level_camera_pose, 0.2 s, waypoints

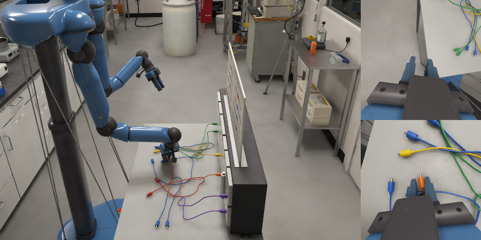R -104 1076 1525, -22 87 45, 90 0 43, 20. L -144 873 1975, 47 87 -16, -33 0 -94, 28. Base. Camera 1094, -1 49 87, 100 3 0
R474769631478587545590500543020 L464718744547587484467500406028 B500500500

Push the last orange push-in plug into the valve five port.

R474769631478587545590500543000
